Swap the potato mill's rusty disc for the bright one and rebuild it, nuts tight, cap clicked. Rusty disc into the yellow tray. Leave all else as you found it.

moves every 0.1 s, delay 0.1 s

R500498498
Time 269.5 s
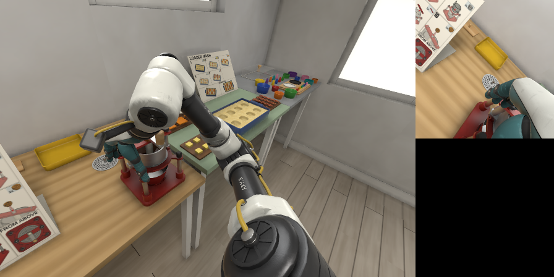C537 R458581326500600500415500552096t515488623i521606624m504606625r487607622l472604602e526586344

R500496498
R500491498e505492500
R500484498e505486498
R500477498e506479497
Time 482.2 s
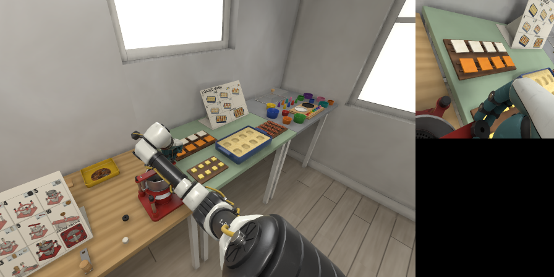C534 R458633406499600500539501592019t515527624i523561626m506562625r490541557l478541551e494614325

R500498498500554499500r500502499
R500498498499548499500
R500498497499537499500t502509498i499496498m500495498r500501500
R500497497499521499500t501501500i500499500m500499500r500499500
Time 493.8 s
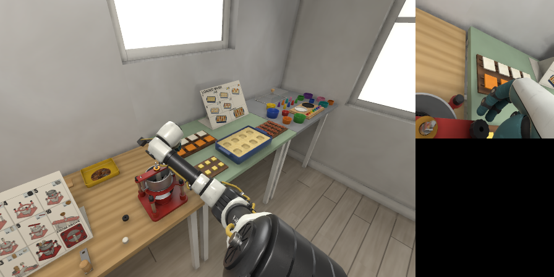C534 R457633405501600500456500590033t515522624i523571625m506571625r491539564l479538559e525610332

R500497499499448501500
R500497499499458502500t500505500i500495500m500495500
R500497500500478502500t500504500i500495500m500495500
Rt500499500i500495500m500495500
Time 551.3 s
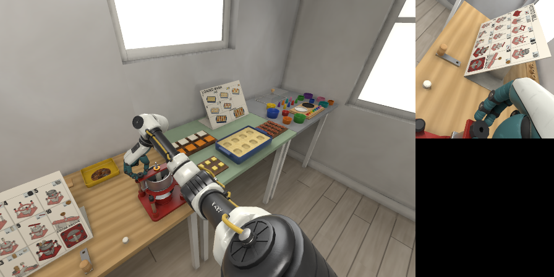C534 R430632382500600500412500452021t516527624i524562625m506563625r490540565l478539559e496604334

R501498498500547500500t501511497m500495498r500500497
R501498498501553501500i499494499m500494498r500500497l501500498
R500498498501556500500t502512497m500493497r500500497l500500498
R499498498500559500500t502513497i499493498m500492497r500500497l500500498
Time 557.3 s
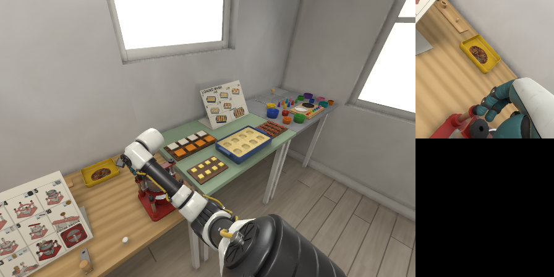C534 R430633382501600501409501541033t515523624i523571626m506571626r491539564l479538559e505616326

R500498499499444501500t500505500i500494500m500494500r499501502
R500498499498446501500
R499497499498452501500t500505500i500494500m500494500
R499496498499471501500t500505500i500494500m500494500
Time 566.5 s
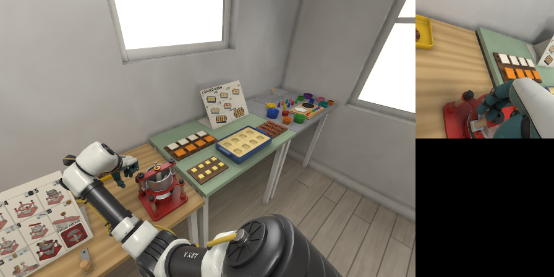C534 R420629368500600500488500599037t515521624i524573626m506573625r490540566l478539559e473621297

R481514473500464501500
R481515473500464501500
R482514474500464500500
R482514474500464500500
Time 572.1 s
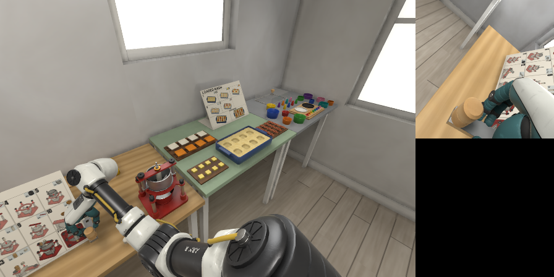C534 R403646339500600501424500435018t515529624i523562626m506562625r490541557l478541552e476618307

R546468545
R546468545r499501499
R546467545500501499500
R546467545
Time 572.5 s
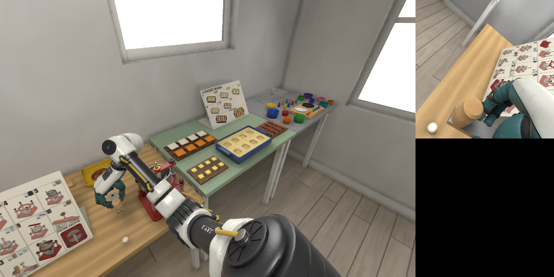C534 R418635355500600500423500436018t515529624i523562626m506562625r490542556l478541551e486615319

R546467544500501500500
R546467544500501500500
R544468543500501500500
R544470543499501500500
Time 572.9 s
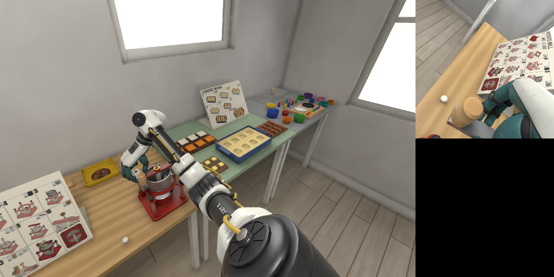C534 R439622375500600500422501437018t515529624i523562626m506562625r490543556l478541551e503602337

R536482535
R524500521500501500500
R511511508
R504507502
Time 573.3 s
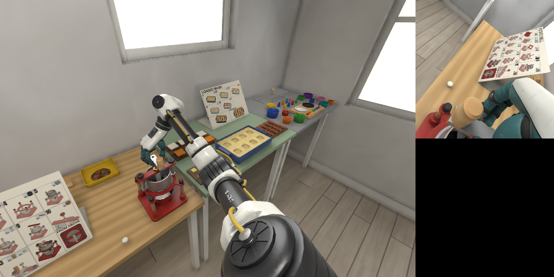C534 R449620386500600499421500438018t515529624i523562626m506562625r490543556l478541551e508596341

hold
hold
hold
R501499498
hold
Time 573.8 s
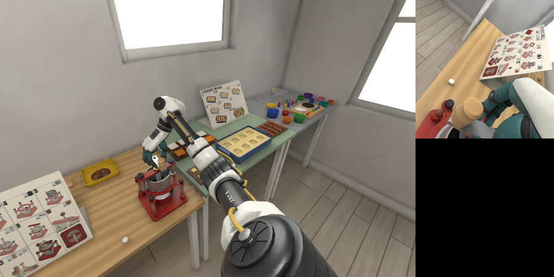C534 R449620386500600500422500438018t515529624i523562626m506562625r490543556l478541551e508596342

R501502498499500499500
R501507497498499498500
R500511496497498498500
R500512497
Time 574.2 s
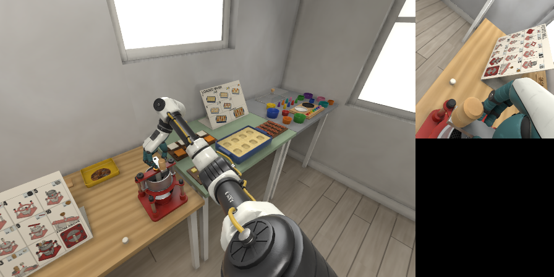C534 R450623386502600498422500437018t515529624i523562626m506562625r490543556l478541551e506596341

R501511498
R501511498
R501508498
hold
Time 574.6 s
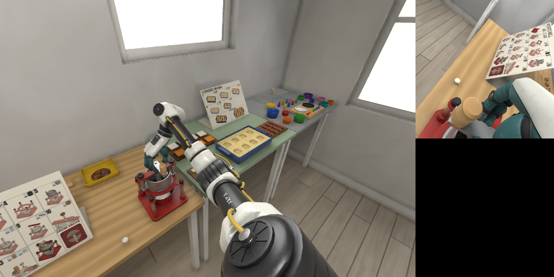C534 R450628386503600496423500437018t515529624i523562626m506562625r490543556l478541551e506598340

hold
hold
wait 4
R501497497
hold
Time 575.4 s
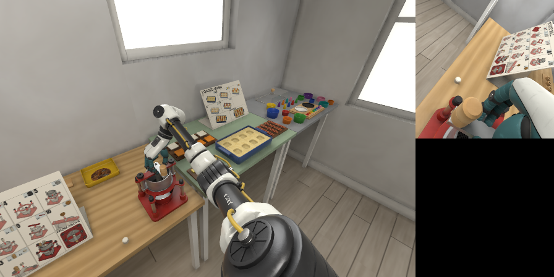C534 R450629386503600496423500437018t515529624i523562626m506562625r490543556l478541551e506598340

hold
R501498498
Rt502517495i499491497m500494498
Rt500506499i500497499m500498499
Rt500499500i500501500m500501500
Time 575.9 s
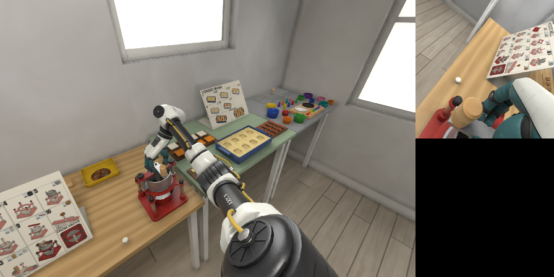C534 R450629386503600497423500437019t515528624i524562626m506563625r490543556l478541551e506598340

Rt500497500i500503500m500503500
R500496498t500495500i500505500m500505500
R497488496501501500500t501493500i500511500m500509500r500500503l500499502
R491480493501504500500t501497500i500507500m500506500r500499504l501498506
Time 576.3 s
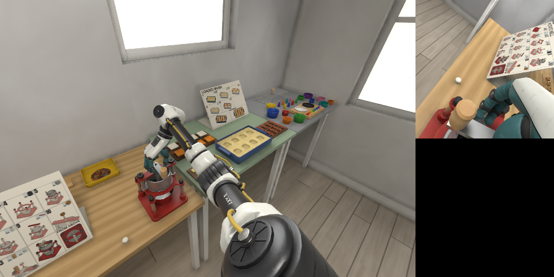C534 R449628385503600497422500437031t514523624i524569626m506569625r490542556l478541552e506598340

R474479484501512500500r500498507l500499504
R457482474501520500500m501500500r500499504
R448485462501525501500r500501503l500500502
R451484456502526501500r500500502
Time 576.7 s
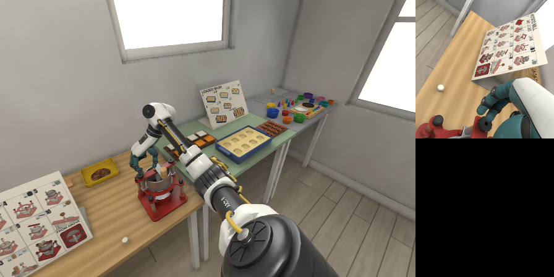C534 R435621377502600498410501457035t515522624i524572626m506572625r490541563l478540556e502603336

R460484447501526501500r500500502
R470486441501525501500l501500502
R479495436501524501500r500500502
R484506438501522500500
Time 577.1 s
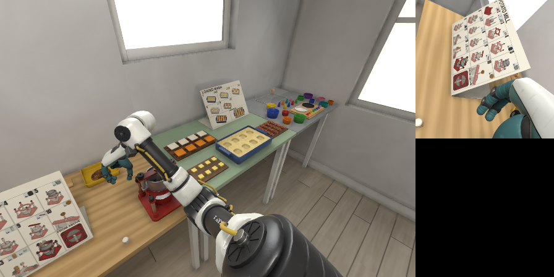C534 R422616355500600499400500490035t515522624i524572626m507572625r490541565l478540559e495617322

R489527452501516500500r500499501l500499501
R493548469500510500500
R498563486500505499500
R501567495
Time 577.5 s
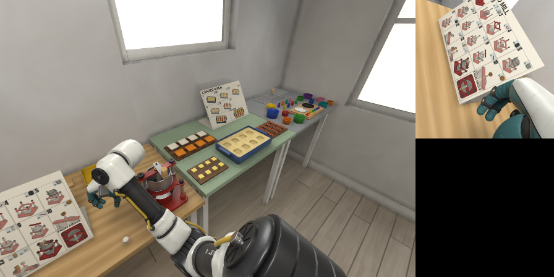C534 R419633342500600499400500507035t515522624i524572626m507572625r490540566l478539560e493630302

R501567499
R500567499
R500565498
R500559498
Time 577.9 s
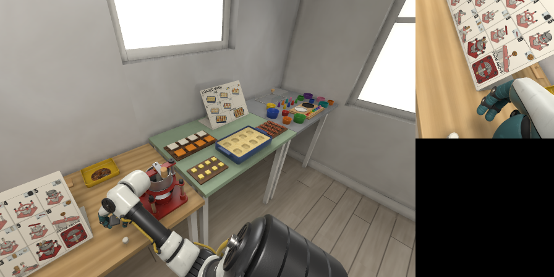C534 R418660341501600499400501508035t515522624i524572626m507572625r490540566l478539560e500635293

R500547499
R500532499
R500516499
R500505499
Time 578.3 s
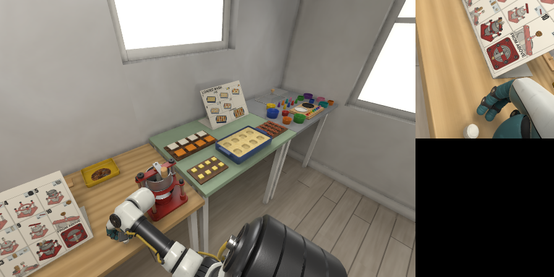C534 R419675341501600499400501507035t515522624i524572626m507572625r490540566l478539560e502636290

hold
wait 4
R499498500
hold
hold
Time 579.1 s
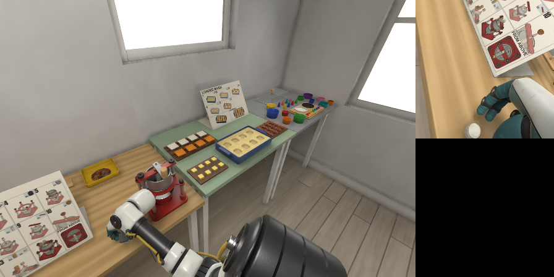C534 R418675342500600500400500507035t515522624i524572626m507572625r490540566l478539560e501636291

R500499499
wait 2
R498505500
R497511502501499501500
R497516502
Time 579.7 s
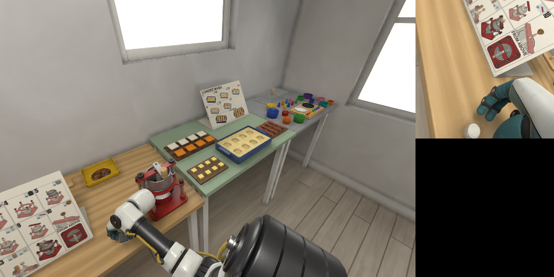C534 R418677342500600500400500507035t515522624i524572626m507572625r490540566l478539560e501636291

R499515501t500505500i500494500m500495500
R500510499
R500504498500501500500t500505500i500493500m500495500
Rt500504500i500493499m500495500
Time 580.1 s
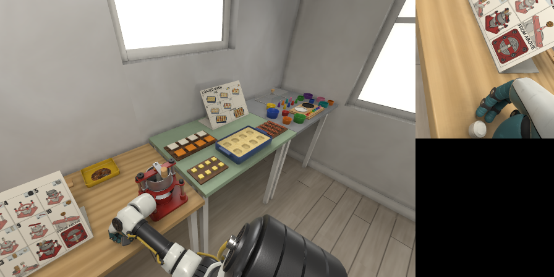C534 R417682343500600500400500507026t515526624i524567626m507567625r490540566l478539560e501636290

Rt500504500i500494499m500495500
Rt500504500i500494500m500495500
Rt500504500m500495500
Rt500501500i499500500m500499500
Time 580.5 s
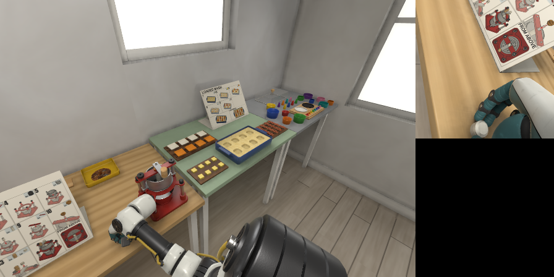C534 R417682343500600500400500507017t515529625i524561625m507562625r490540566l478539560e501636290

Rt500508497i499498498m499497498r500500499l501501499
Rt501516495i499494497m499494497r500500497l501500497
Rt502519494i499492497m499492496l501501497
Rr500500497
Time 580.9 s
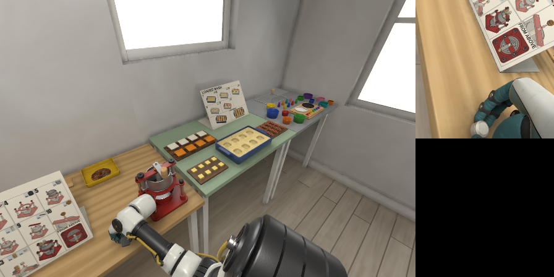C534 R417682343500600500400500507014t515531624i524560625m506561625r490540564l479539558e501636290

R500492499i498491497m500491496r500500497l501501497
R500481499t501516495
R500465499r500500497l500500498
R500449499r500501497l500500498
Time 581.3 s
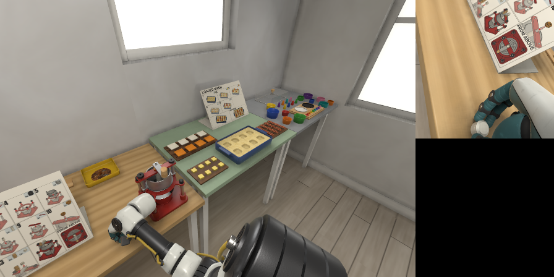C534 R417678342500600500400500507014t515532624i523560625m506561625r490540561l479540555e501636291

R501438501
R502433505r500501497l500501498
R507436513
R513439524
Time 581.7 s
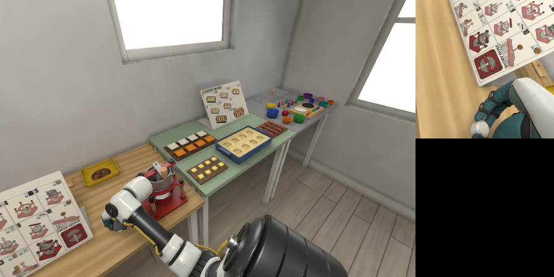C534 R418655344499600501400499507014t515532624i523560625m506561625r490541557l478541552e499633298

R519447534r500501499l500501499
R523455543
R526461548
R527463550
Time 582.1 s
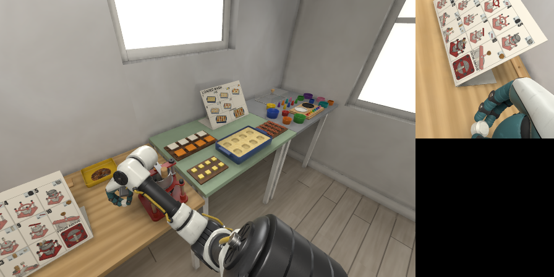C534 R426635359500600501400500507014t515532624i523560625m506561625r490542556l478542551e507622319

R527464549
R527465549
R527466549
R527468548
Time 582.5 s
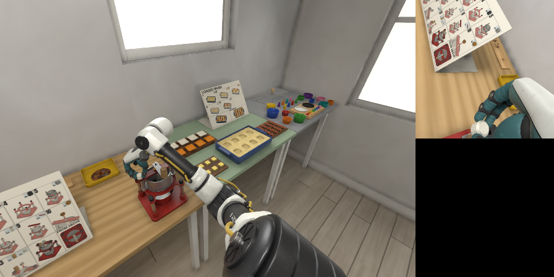C534 R436622379500600500400500507014t515532624i523560625m506561625r490542556l478542551e516607335

R521480538
R513499524
R506510510
hold
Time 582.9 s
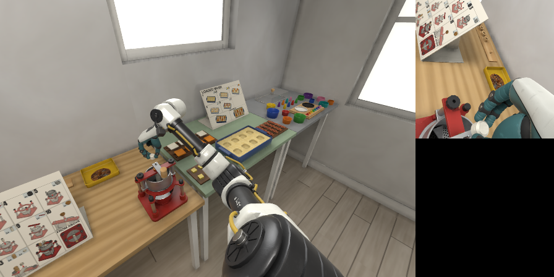C534 R444617392500600500400500507014t515532624i523560625m506561625r490542556l478542551e517601339

hold
R500498498
hold
hold
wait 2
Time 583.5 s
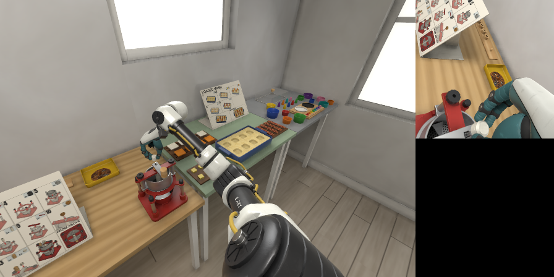C534 R444618393500600500400500507014t515532624i523560625m506561625r490542556l478542551e518601339

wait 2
R501500498
R501502498
R501504498
R500504498
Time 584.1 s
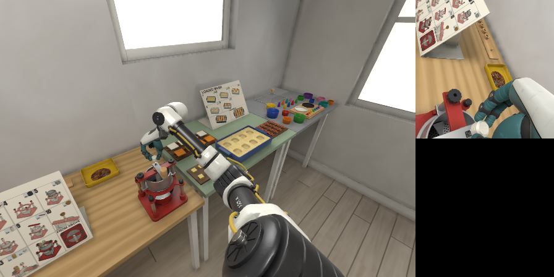C534 R444620393500600500400500507014t515532624i523560625m506561625r490542556l478542551e518601339

R500504498500501499500
R500503499
R500504499500500500500
R500504499t500517495m500492497r499501499
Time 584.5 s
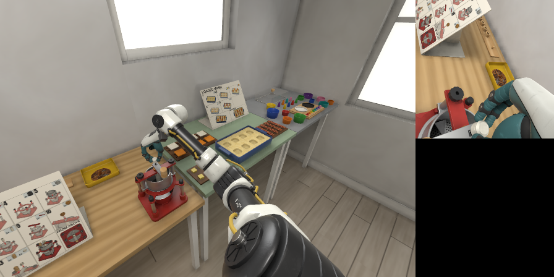C534 R444622393500600500400500508014t515532624i523560625m506561625r490542556l478542551e518602338

R500504498
R500504498
R501505498
R501504499
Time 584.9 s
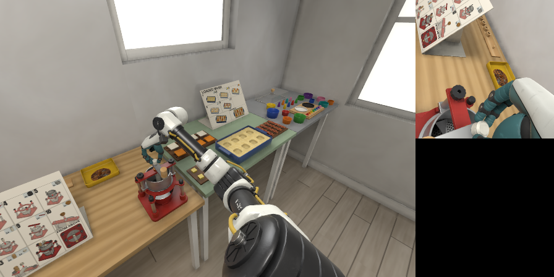C534 R444625393500600500400500508014t514532624i523559625m506562625r489543556l478542551e519603338

R500503499
hold
R500499498
Rt503517494i499493498
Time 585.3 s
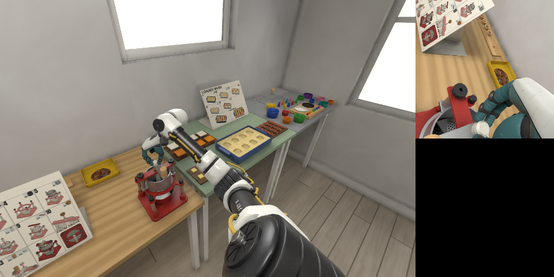C534 R444626393500600500400500508014t514532624i523559625m506561625r489543556l478542551e519604338

hold
Rt502513496i499494498m500493497
Rt500504499i499498499m500498499
Rt499499500i500501500m500501500
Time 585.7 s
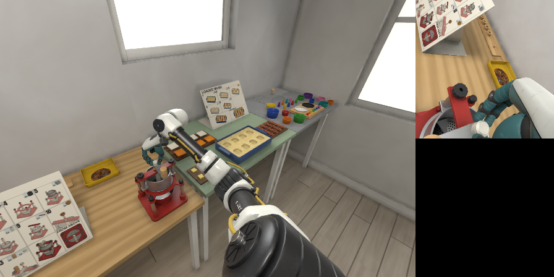C534 R444626393500600500400500508014t514531624i523560625m506562625r489543556l478542551e519604338

Rt499497500i500503500m500503500
R500497499t499495500i500505500m500505500
R500493499t500495500i500506500m500506500r500498504l501498503
R500488499t501497500m500503500r500499503l500499503
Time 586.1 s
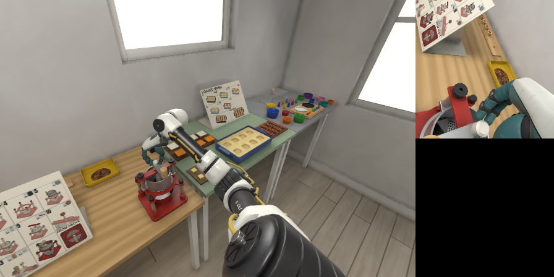C534 R444625393500600500400500508024t513526624i523565625m506567625r490542556l478541552e519603338

R500485498r500498506l501498505
R500486498t501506500i500497500m500496500r500499508l501499506
R501490499l501499505
R501495500i500496500m500496500
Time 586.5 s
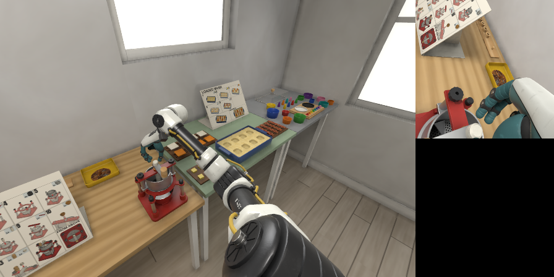C534 R444621393500600500400500508020t515529624i524565625m506565625r490540565l479539559e518602339

Rt500504500i500496500m500495500
Rt500504500i500496500
Rt500504500i500496500m500495500
Rt500504500i500496500m500495500
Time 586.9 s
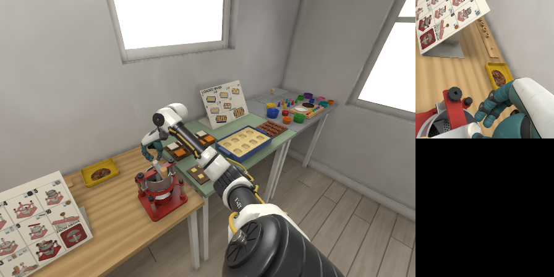C534 R444621393500600500400500508010t515534624i524560625m506560625r490540566l479539559e518601339

Rt500504500i500496500m500495500
Rt500504500i500496500m500495500
Rt500504500i500496500m500495500
Rt500504500i500496500m500495500
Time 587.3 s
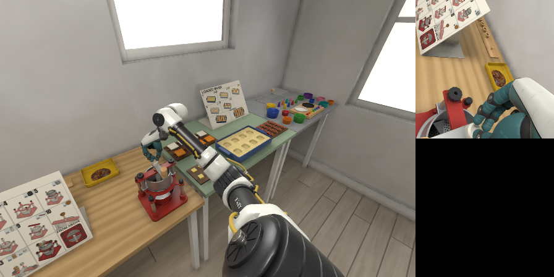C534 R444621393500600500400500508000t515539624i524555625m506553625r490540566l479539559e518601339

Rt500504500i500495500m500497500
R500499498t500503499i500498500m500498499r500500499
R501501498t501509497i499496499m499495498r500500498l500500498
R501503498t501514495i498494498m499493497r500500497
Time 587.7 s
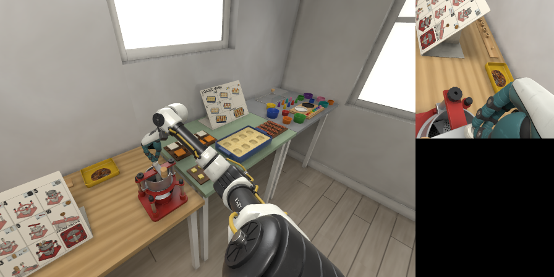C534 R444621393500600500400500508000t515542624i524552625m506551625r490540565l479539559e518602339

R501504499t500505499i499498499m500497499r500500497l501500497
R500504498t500503499m500498499r500500497
R501506498i500499499r500500497l501501498
R501508498r500501498l500501498
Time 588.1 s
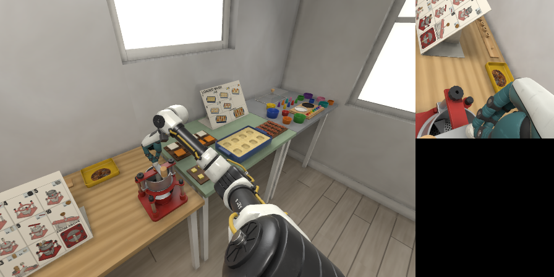C534 R444622393500600500400500508000t515542624i523551625m506549625r490540562l479539556e519602339

R501509498m500499500
R502511497
R502513497t501508497i500498499m500497499
R502514498
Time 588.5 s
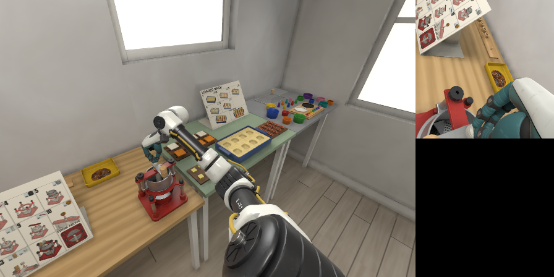C534 R444622394499600501400499508000t515541624i523550624m506549624r490541561l479540555e519602339

hold
Ri499498500
hold
hold
R502503498
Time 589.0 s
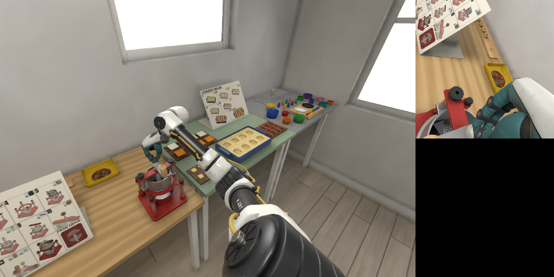C534 R444622394498600501400498508000t515541624i523550625m506548624r490541561l479540555e519602340

R502490498t501508498i500499500m500499500
R501471498t500498500i501507501m500507501r500500501l500500501
R500453498t500480502i503521502m501523502r500500502l500500502
R500444497t499469501i502526501m500533501r500501504
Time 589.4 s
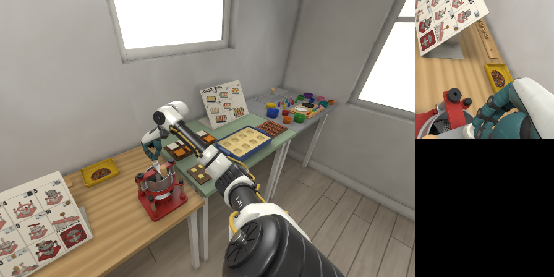C534 R445613393500600500400500508006t515537625i524559626m507558626r490541562l478540556e518599340

R500446496t500472499i499523499m500527499l500500502
R500454497i498515498r500500502l500500502
R500466499t500494499i499508499r500499501
R500480500r500499501
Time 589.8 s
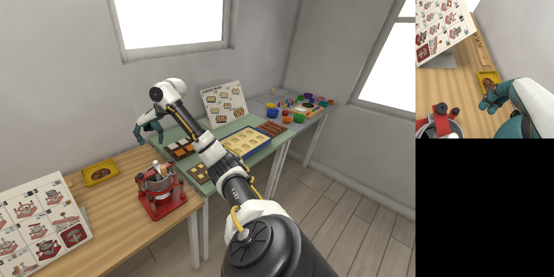C534 R445596393500600500400500508059t515510624i524583625m507584625r490541565l478540558e512592344

Rr500499501l500499501
hold
Rl501499501
hold
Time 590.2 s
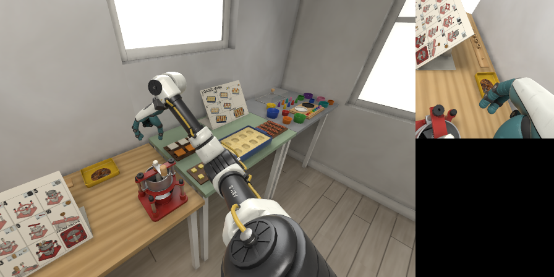C534 R445594393500600500400500508060t515509624i524584625m507585625r490540566l478539559e511591344

hold
hold
hold
hold
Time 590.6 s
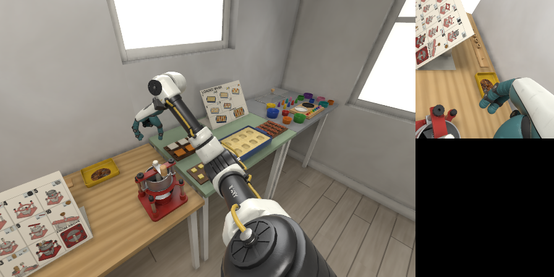C534 R445594393500600500400500508060t515509624i524584625m507585625r490540566l479539559e511591344

hold
hold
hold
hold
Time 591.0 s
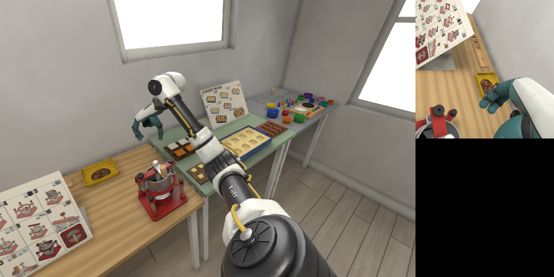C534 R445594393500600500400500508060t515509624i524584625m507585625r490540566l479539559e511591344

done
